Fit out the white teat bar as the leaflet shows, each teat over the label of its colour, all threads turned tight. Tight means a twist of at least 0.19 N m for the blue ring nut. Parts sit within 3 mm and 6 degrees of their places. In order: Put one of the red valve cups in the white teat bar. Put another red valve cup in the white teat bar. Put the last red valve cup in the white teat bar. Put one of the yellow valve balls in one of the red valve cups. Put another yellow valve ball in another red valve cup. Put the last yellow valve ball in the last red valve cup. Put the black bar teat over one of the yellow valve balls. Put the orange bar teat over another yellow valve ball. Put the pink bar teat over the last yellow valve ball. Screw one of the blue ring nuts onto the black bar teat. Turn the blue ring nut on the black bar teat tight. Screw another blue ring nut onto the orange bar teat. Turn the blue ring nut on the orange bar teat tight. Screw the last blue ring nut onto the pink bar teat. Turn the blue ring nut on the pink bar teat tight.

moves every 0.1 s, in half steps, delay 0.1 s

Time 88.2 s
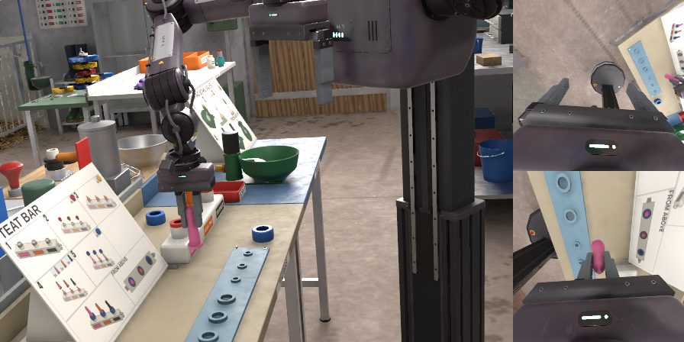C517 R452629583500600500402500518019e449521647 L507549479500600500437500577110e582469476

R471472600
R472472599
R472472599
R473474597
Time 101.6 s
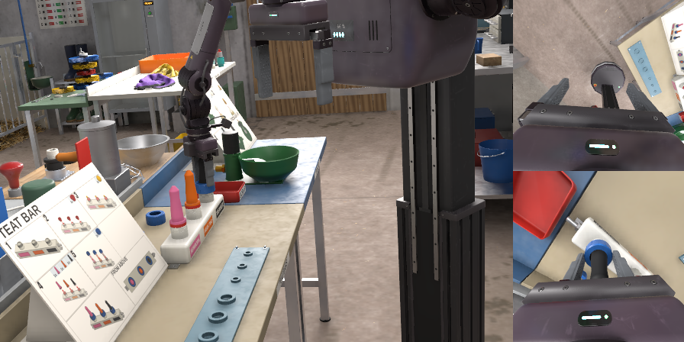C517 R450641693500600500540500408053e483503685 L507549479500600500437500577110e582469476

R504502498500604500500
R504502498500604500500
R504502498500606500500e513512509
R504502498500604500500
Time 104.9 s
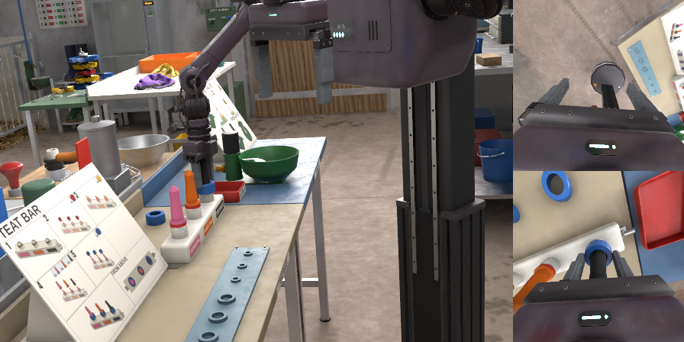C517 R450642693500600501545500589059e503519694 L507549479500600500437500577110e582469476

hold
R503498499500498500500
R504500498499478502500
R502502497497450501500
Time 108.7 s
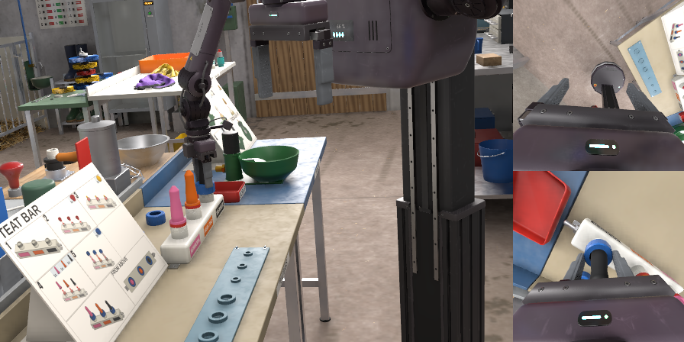C517 R449642693500600500538500407052e482504685 L507549479500600500437500577110e582469476

R503498499502596501500
R503498499500604500500
R503498499500606500500
R503498499500606500500e515512510
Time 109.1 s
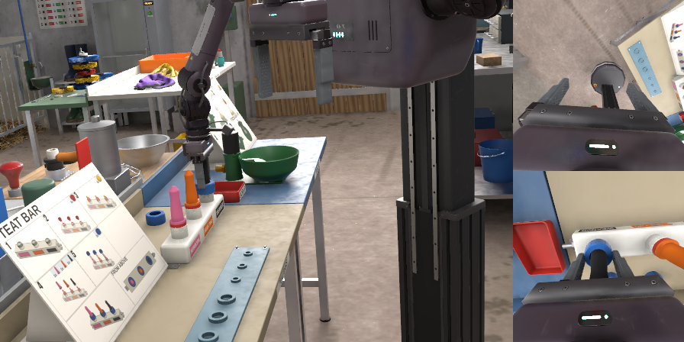C517 R449642693500600500463500407052e484505686 L507549479500600500437500577110e582469476

R504498498500606500500
R504498498500606500500
R504498498500606500500
R502500497500606500500
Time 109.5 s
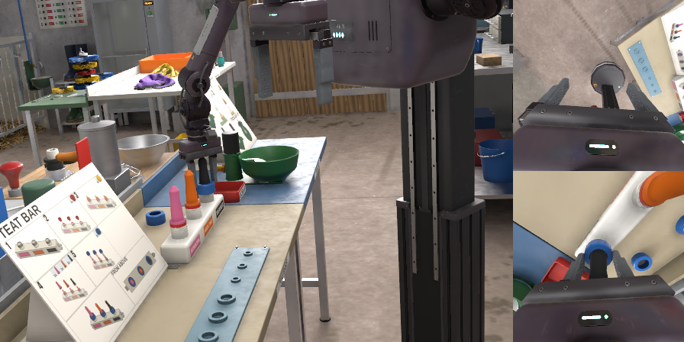C517 R449642694500600500412500453052e487506688 L507549479500600500437500577110e582469476

R502500497500606500500e513518509
R502500497500606500500
R502500497500606500500
R502500497498606499500
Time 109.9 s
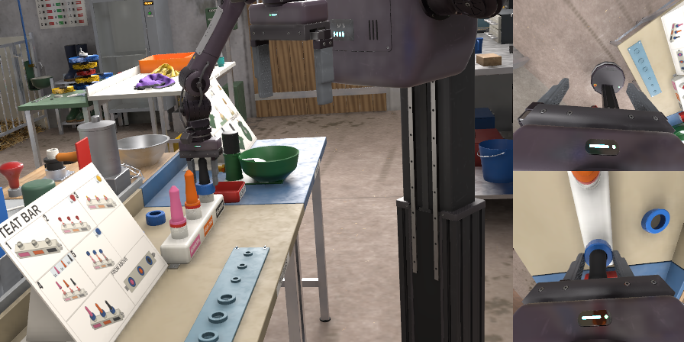C517 R450642694500600500409500541052e492509690 L507549479500600500437500577110e582469476

R500500496498606499500e516520508
R499500497498606499500
R499500497498604499500e521524509
R499500497498604499500
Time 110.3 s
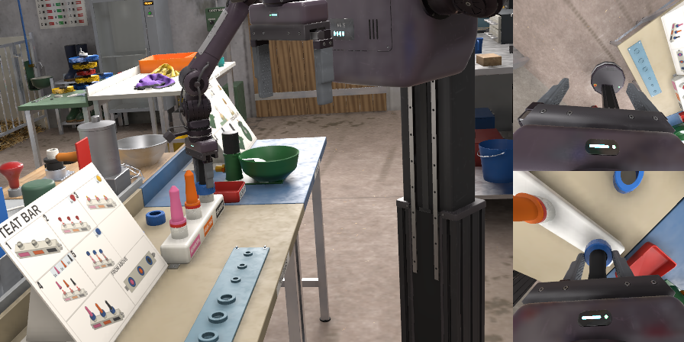C517 R450642693500600500467500594052e496513692 L507549479500600500437500577110e581469476

R499500497499606502500
R499500497499606502500
R499500497499606502500e529536507
R498500499499606502500
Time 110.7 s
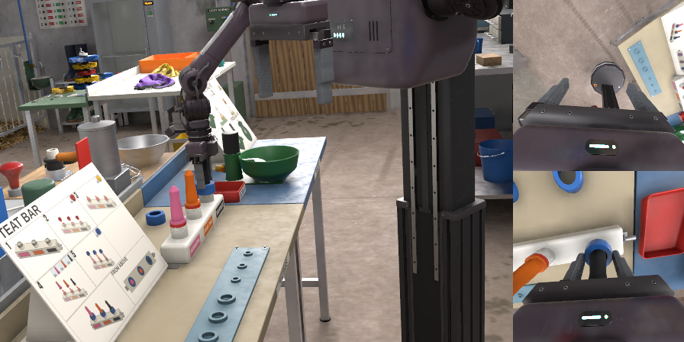C517 R450642693500600500536500593052e500517693 L507549479500600500437500577110e581469476

R498500499499604502500
R500500500499570502500
R500500500499526502500
hold
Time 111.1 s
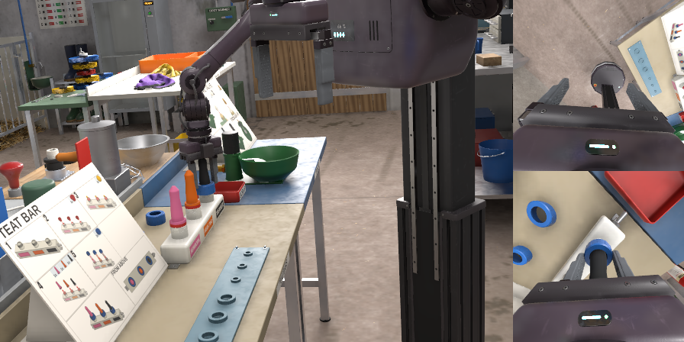C517 R450642693500600500584500555052e506524694 L507549479500600500437500577110e581469476

hold
R503498499500500500500
hold
hold
hold
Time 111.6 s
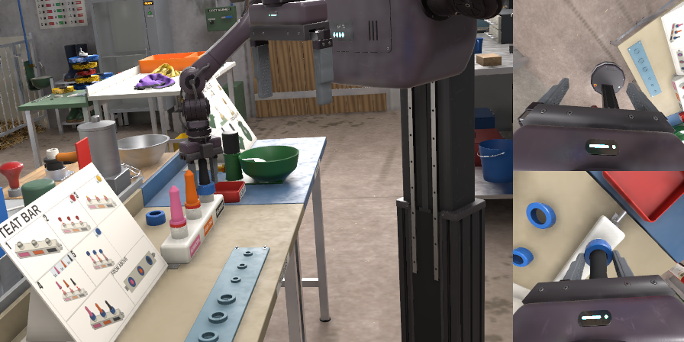C517 R450642693500600500584500555052e506524694 L507549479500600500437500577110e581469476

R503498499500500500511
hold
hold
hold
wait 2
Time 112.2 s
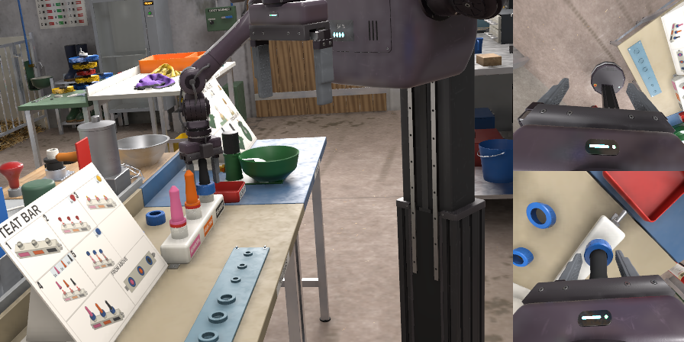C517 R450642693500600500584500555063e506524694 L507549479500600500437500577110e582469476

R502498501500492500500
R502498501499468502500
R502498501499442502500
R501498498500416500500
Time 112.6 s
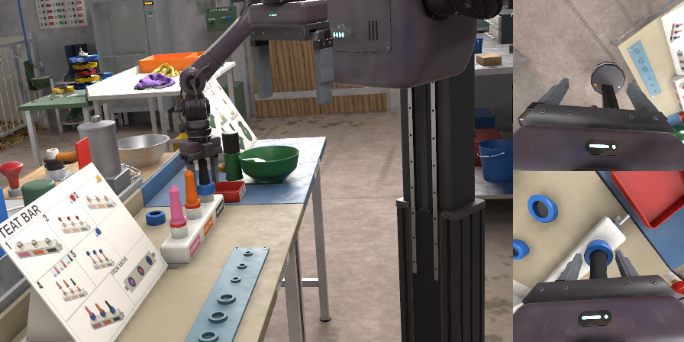C517 R450642693500600500569500573063e504521694 L507549479500600500437500577110e582469476

R503498499500398500500
R502496501500392500500e473476494
R502496501499392502500
R503496499499390502500
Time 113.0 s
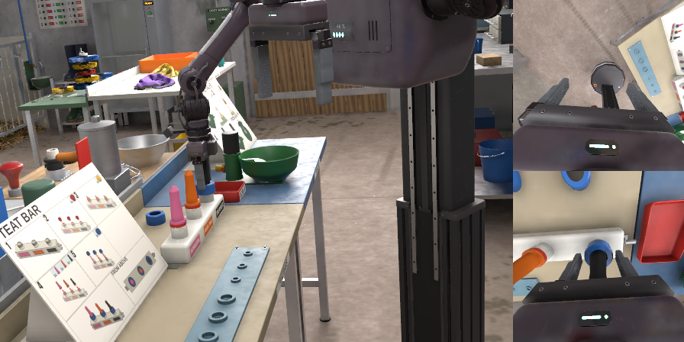C517 R449642693500600499495501600063e498515693 L507549479500600500437500577110e582469476

R504496500500390500500
R503498499502390501500
R503498499502392501500e479486491
R502498501500392500500
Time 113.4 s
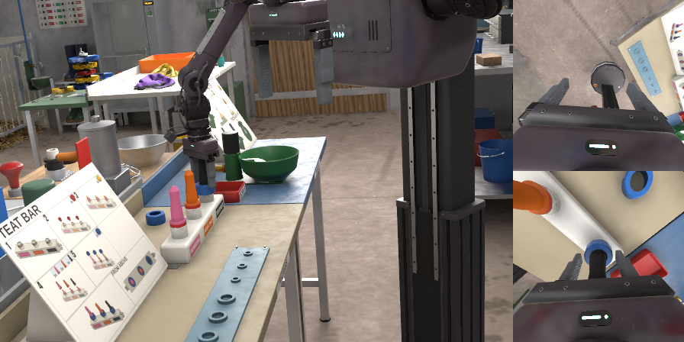C517 R450642693501600500423500563063e493510691 L507549479500600500437500577110e582469476

R502498501499390502500
R503498499500390500500
R503498499500390500500e484492492
R503498499500390500500
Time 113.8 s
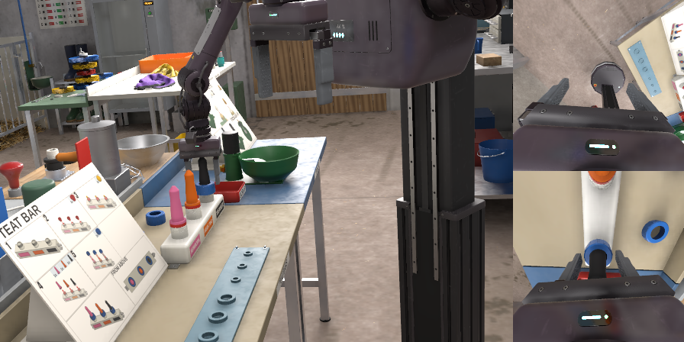C517 R450642693501600500401501484063e489507689 L507549479500600500437500577110e582469476

R502498501499392502500
R504498500500390500500
R503498499500390500500
R503498499500390500500e492494495
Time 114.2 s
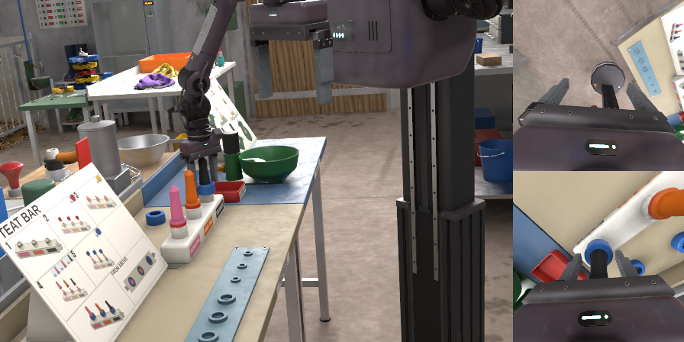C517 R450642693501600500446501416063e485505686 L507549479500600500437500577110e582469476

R502498501499392502500
R502498501499390502500
R503498499500396500500
R501498498500418500500
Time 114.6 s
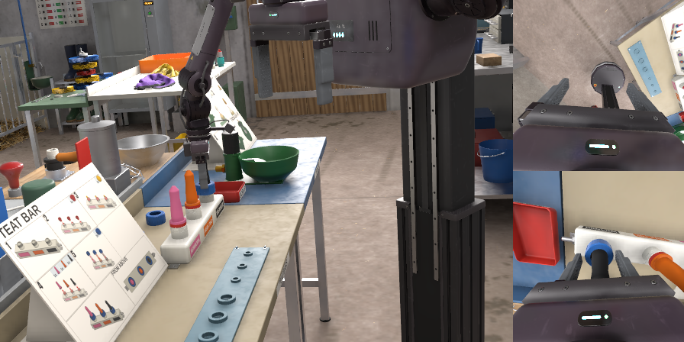C517 R450642693500600500524500403063e482504685 L507549479500600500437500577110e582469476

R503498499500442500500
R504498500500470500500
hold
R502498501
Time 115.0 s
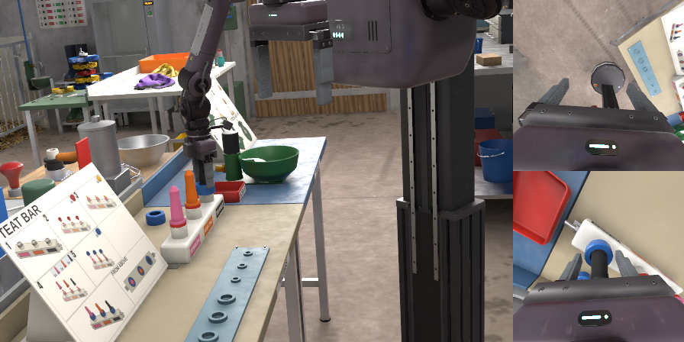C517 R450642693500600500549500413063e481503684 L507549479500600500437500577110e582469476

hold
R503498499499500502481
hold
hold
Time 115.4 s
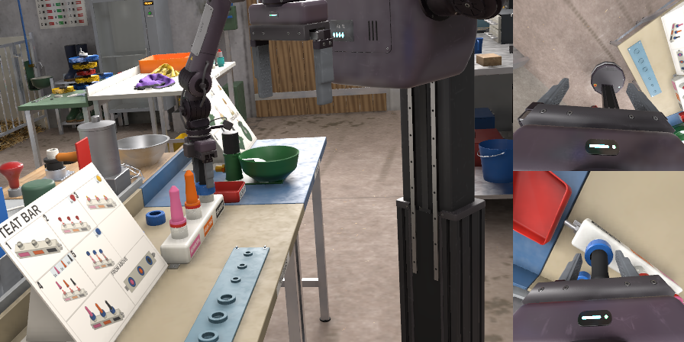C517 R450642693500600500549500413063e482503684 L507549479500600500437500577110e582469476

hold
hold
R502498501
R502498501502508501500
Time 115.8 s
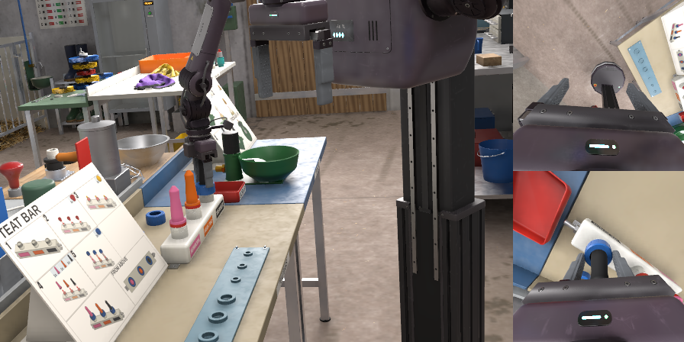C517 R450642693500600499549500413052e482503684 L507549479500600500437500577110e582469476

R502498501502532501491
R502498501502558501500
R502498501502582501500e513506509
R502498501503598499500
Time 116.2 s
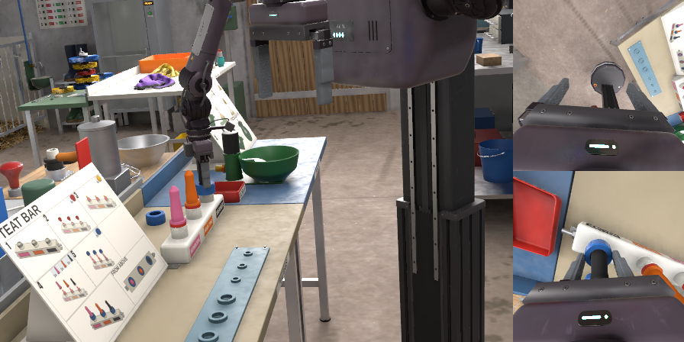C517 R450642693500600500510500401052e483504685 L507549479500600500437500577110e582469476

R502498501501604498500
R502498501503606499500
R502498501503606499500e513510509
R502498501503606499500
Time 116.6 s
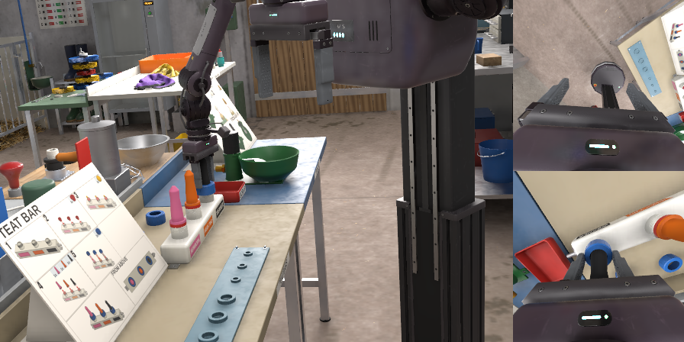C517 R450642693500600499444499417052e485505686 L507549479500600500437500577110e582469476

R502498501503606499500
R502498501501606498500
R502498501501608498500e512516508
R502500501501606498500
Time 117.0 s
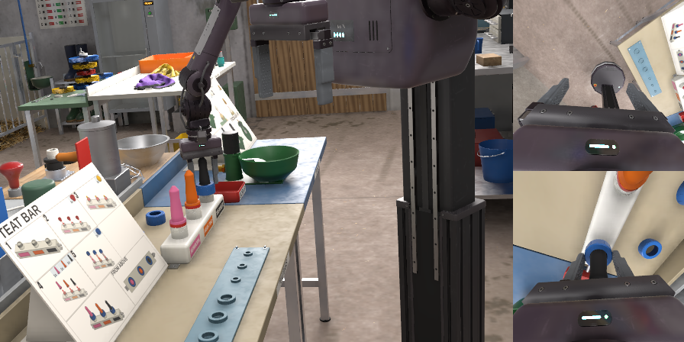C517 R450642693499600500400499494052e489507689 L507549479500600500437500577110e582469476

R502500501501606498500
R502500501499606497500e516516508
R503500499499606497500
R503500499501606498500
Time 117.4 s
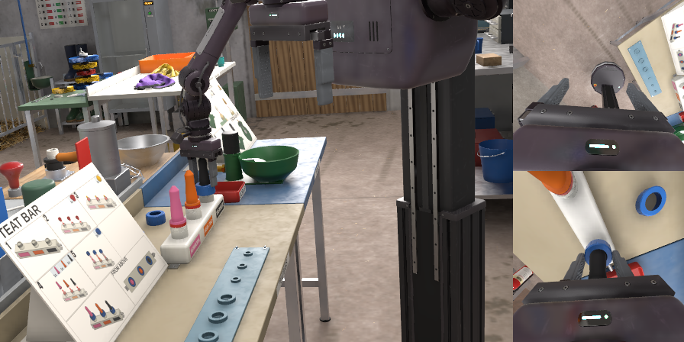C517 R450642693500600500420500560052e492510690 L507549479500600500437500577110e582469476

R503500499500606500500
R503500499500606500500e522524510
R503500499500606500500
R503500499499606502500
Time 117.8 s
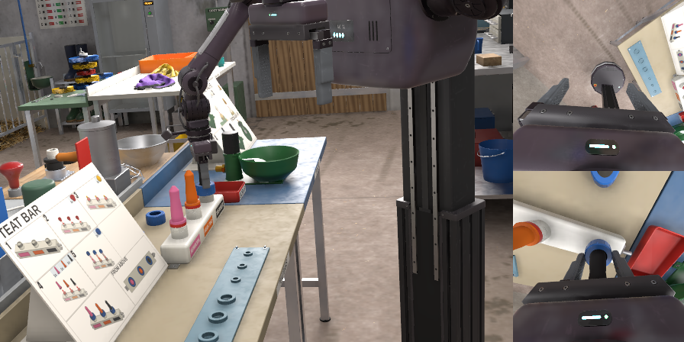C517 R450642693500600500489500599052e497514692 L507549479500600500437500577110e582469476

R503500499499606502500
R503500499500606500500e527534506
R503500499500606500500
R503500499500594500500
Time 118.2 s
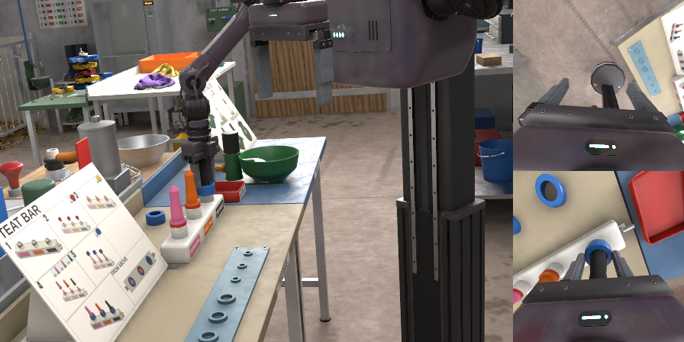C517 R450642693500600500572500570052e504522694 L507549479500600500437500577110e582469476

R503500499500556500500
hold
hold
R503500499500500500511
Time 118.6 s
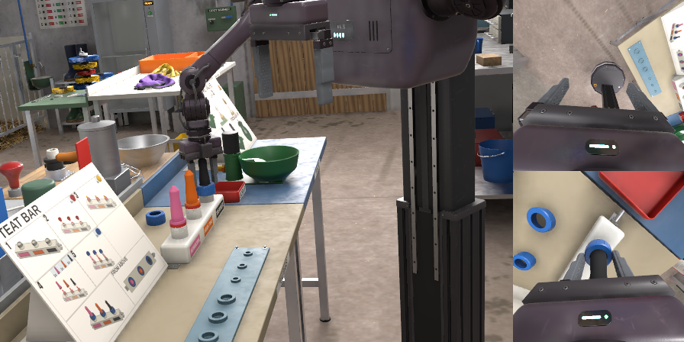C517 R450642693500600500587500550052e506524694 L507549479500600500437500577110e582469476

hold
hold
hold
hold
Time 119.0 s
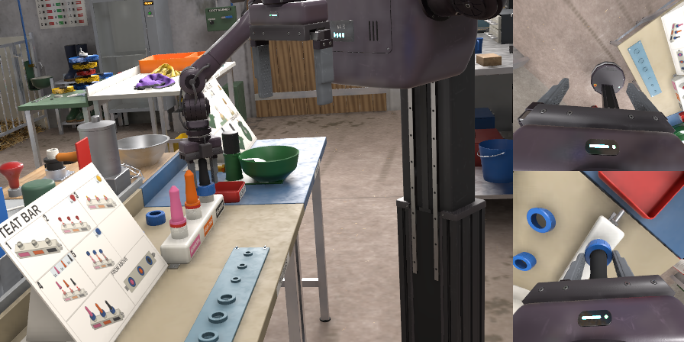C517 R450642693500600500587500549060e506524694 L507549479500600500437500577110e582469476

hold
R501498498499498502500
R503498499499482502500
R504498500500454500500
